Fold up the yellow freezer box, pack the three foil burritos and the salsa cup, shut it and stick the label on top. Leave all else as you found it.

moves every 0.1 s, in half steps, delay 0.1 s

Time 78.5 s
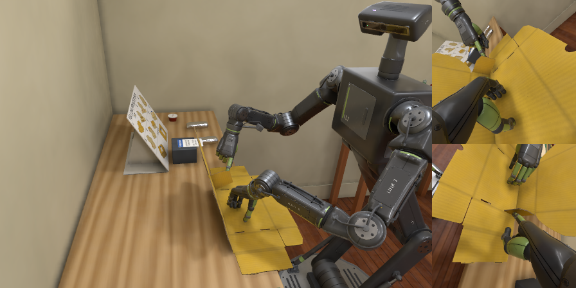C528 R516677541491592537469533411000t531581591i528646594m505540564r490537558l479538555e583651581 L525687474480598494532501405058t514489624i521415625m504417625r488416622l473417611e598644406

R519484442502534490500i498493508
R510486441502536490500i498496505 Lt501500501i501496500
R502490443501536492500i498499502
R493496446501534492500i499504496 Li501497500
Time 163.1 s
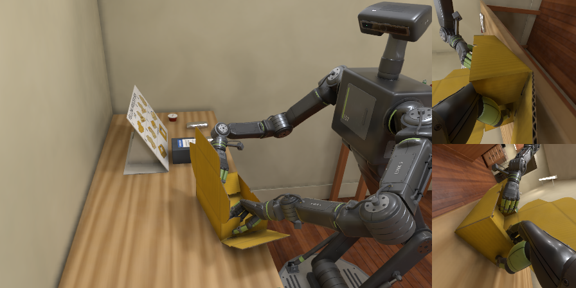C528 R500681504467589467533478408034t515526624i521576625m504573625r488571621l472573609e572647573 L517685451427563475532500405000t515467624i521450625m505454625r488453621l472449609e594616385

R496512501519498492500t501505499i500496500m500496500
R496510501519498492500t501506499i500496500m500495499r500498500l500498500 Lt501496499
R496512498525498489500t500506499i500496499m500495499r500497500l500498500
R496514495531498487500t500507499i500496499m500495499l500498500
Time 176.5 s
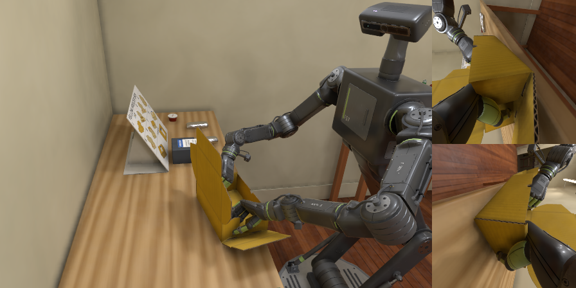C528 R499685504434572481532504406005t516534623i521554624m504554625r488555621l473554609e580651580 L517685451427563475533500405001t515468624i521450625m504454625r488453621l472449609e594616385

R503532503
Lt501495499
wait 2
R503534503t500511497i500498499m500497499
Rt500509497m500498499
Rt500508498i500499500
Rt500507498i499500500
R503534503495496510500t500506499
Rm500499500
Rt500506499
Ri501500500
Rt500504499
Rt500501500i499500500m500499500
Rt500499500i499501500m500501500r500501500l500501500
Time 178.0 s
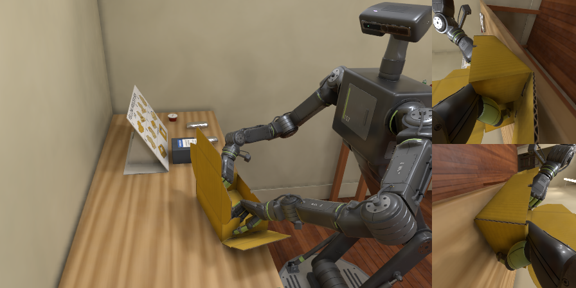C528 R499686504434572481532505405007t515532624i521555624m504554625r488555621l473554609e580651579 L517685451427563475533500405000t516468624i521450625m504454625r488453621l472449609e594616385

Rt500497500i499503500m500503500r500504500l500504500
R502532506t500495500i500505500m500505500r500506500l500506500
Rt500488500i501514501m500512500r500514500l500518500
Rt500487500i501513501m500513500r500513501l500515500
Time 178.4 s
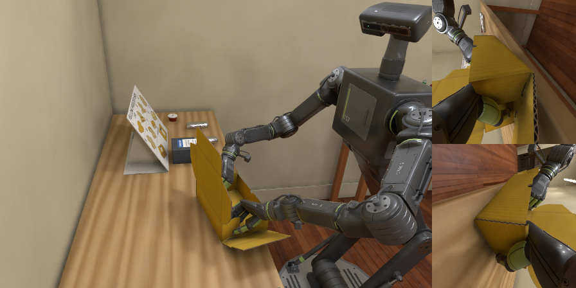C528 R499686503434573481533504406020t515526624i520561624m504560625r488562621l473562610e580651579 L517685451427563475533500405000t516468624i521450625m504454625r488453621l472449609e594616385

Rt500488499i501510501m500511500r500510501l500510500
Rm500506500l500505500
Rr500502500
R502530506t500502500i500501500
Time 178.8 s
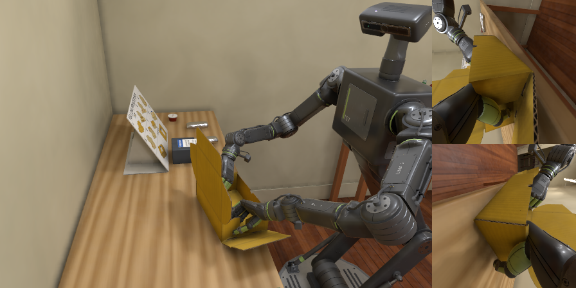C528 R499686503434572481532505406042t515514623i521571625m504571625r487572622l473574610e580651579 L517685451427563475533500405000t516468624i521450625m504454625r488453621l472449609e594616385

R502522506t500504501
R502512506t500505501
R502498506t500504501
R502488506t500503500
R501488504
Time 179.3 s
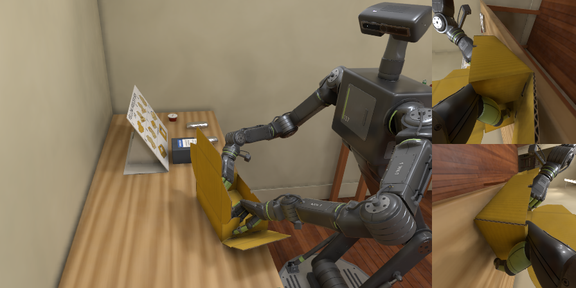C528 R499685504433572481533505406038t515519624i521572625m504572625r487572622l473574610e580651580 L517686451427563475533500405000t516468624i521450625m504454625r488453621l472449609e594616385

Rt500502500
hold
hold
R500498500490500498500t500505500i500500501m500496500r500495500l500497500
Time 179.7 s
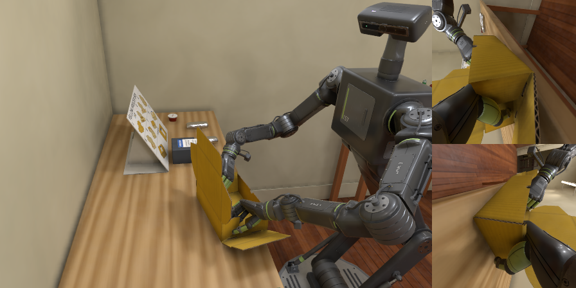C528 R499684504432570479534504406036t515522624i521573625m504572625r487572622l473574610e581651581 L516685451427563475532500405001t516468624i521450625m504454625r488453621l472449609e594616385

R498498501482500494500i500501500
R498498504479500494500t499505500m500496500r500495500l500497500
R498498504482500494500t499504500i500500499m500501500r500495500l500496500
R498500504t500504500r500495500l500496500
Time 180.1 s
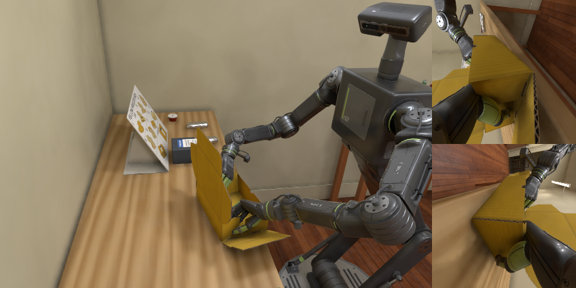C528 R499684504435570470533491406030t515527624i521574625m504570625r488567622l473571610e582652581 L517685451427563475533500405000t516468624i521450625m504454625r488453621l472449609e594616385

R497502505496498501500t500504500r500494500l500495500
R498502507t500504500i500501500r500500499l500495500
Rt500505499i500498500m500498500r500502499l500502500
R498504507t502517494i500491499m500495499
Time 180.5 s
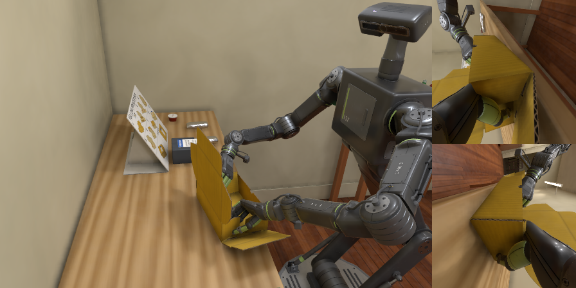C528 R499683504435569468534488407028t515530625i521574625m504571625r487565622l473566610e583652581 L517685451427563475533500405000t516467624i521450625m504454625r488453621l472449609e594616385

R498504507t503528488i499484497m500491497r500498499
Rt503529487i499484496m500491497r501496499
Rt503529487i500488496m500491497l500498500
Ri500493498r500497499l500497500
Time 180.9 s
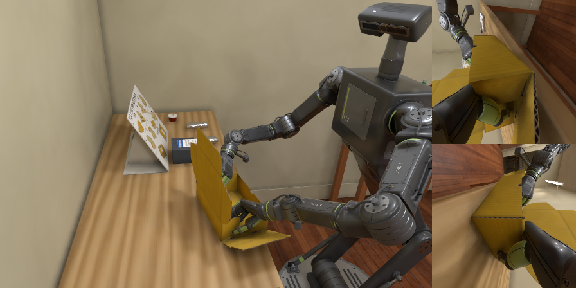C528 R498683505435570470532489406010t516537622i520562623m504563623r488564621l473569610e582652581 L516686451427563475532500405000t516467624i521450625m504454625r488453621l472449609e594616385

Rt502527488m500495499l500496500
Rt502527487m500495499r500498500l500497500
Ri500496499l500497500
Rt502527487i500495499m500494499l500497500
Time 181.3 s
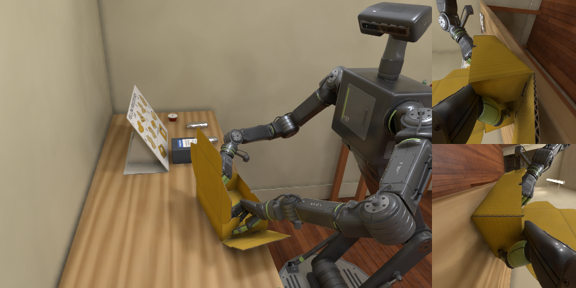C528 R498683505435570471532490406005t516539623i521558623m504560624r488563621l473564610e582652581 L516685451427563475532500405000t516468624i521450625m504454625r488453621l472449609e594616385

Rr500497499
R504506499t501526488i500496499l500497499
R504512499t500523490i500498500m501496499
R503520500t500521491i500500501m501497499r500498500
R503526500t500519492i500501500m500498499r500499500l500499500
R503530500t502519492i500497499
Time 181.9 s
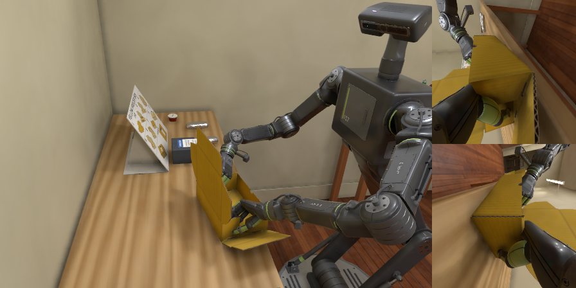C528 R498683505435570470531489406006t515539623i521559624m504560624r488562621l472564609e582652581 L517685451427563475533500405000t516467624i521450625m504454625r488453621l472449609e594616385

R503534500t502518493i500498499
R503538500l500498499
Rt502517493
R503538500 Lt500496499
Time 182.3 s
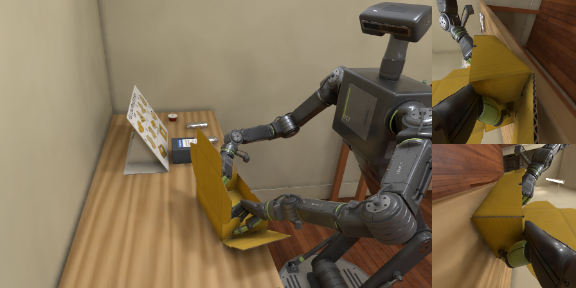C528 R498684505436571471531489406006t515539623i521558623m504560624r488562621l472564609e582652581 L517685451427563475533500405000t516467624i521450625m504454625r488453621l472449609e594616385

Rl501499500
Rt503517494
Rt502514495i500501500m500499500
R500538500t502510497i500503501m501500500r500499500l500499500
Rt502507498i500504501m500501500r500500501
Rt501505498i500504501 Lm500502499
R500538500497494505500t501504499i500503501m500501500
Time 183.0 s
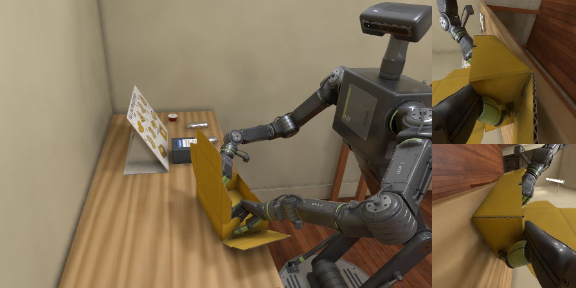C528 R498684505436571471531489406008t514538623i521561624m504561624r487563621l472564609e581652580 L517685451427563475533500405001t516468624i521450625m504454625r488453621l472449609e594616385

Rt501503500i500503501r500499499
Rm500501501r500498499
R498536501t502503499r500499500
Rt502503499i500501500
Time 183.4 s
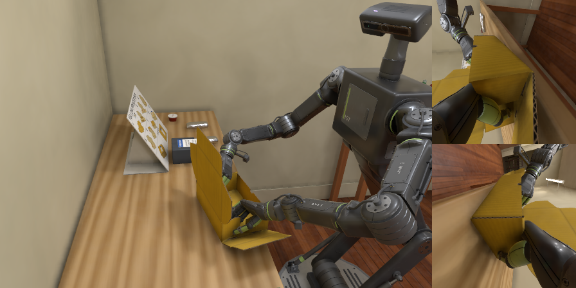C528 R498684505437572470531488406012t514536624i521565625m504562624r487562621l472564609e581651580 L517685451427563475533500405000t516468624i521450625m504454625r488453621l472449609e594616385

Rt502504499
R496536501t502509497i500498499m500499499r500499500
R494538500r500498499
R493540498t502509497i500497499m500498499
R492540499m500499500
